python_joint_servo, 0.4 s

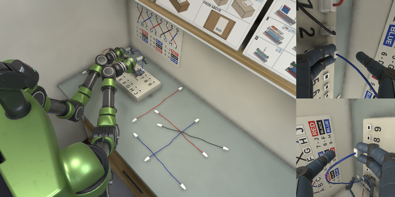R joints -51 47 57 95 52 76, 709 277 203, 81 -1 -59, -59 1 -81, 38, tips 0 -28 145, 12 27 146, -12 27 147. L joints 28 27 76 69 -29 114, 781 487 98, 78 2 -63, 63 1 78, 36, tips 0 28 146, 12 -25 146, -12 -26 147. Torso joints 519. Base. Camera 4 -576 1218, 43 49 -76, 75 -66 0
right.servo_j([-0.892, 0.822, 0.988, 1.663, 0.912, 1.327])
right.gripper.move(0.038)
right.move_thumb(0.000, -0.028, 0.145)
right.move_index(0.012, 0.027, 0.146)
right.move_middle(-0.012, 0.027, 0.147)
left.servo_j([0.493, 0.467, 1.333, 1.196, -0.507, 1.996])
left.gripper.move(0.036)
left.move_thumb(0.000, 0.028, 0.146)
left.move_index(0.012, -0.025, 0.146)
left.move_middle(-0.012, -0.026, 0.147)
torso.move(0.519)
base.move(0.000, 0.000, 0.000)

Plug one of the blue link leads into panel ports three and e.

right.servo_j([-0.892, 0.823, 0.985, 1.662, 0.912, 1.329])
right.move_thumb(0.000, -0.028, 0.146)
right.move_index(0.012, 0.027, 0.147)
right.move_middle(-0.012, 0.026, 0.147)
left.servo_j([0.495, 0.465, 1.317, 1.227, -0.502, 1.961])
left.gripper.move(0.037)
left.move_index(0.012, -0.026, 0.147)
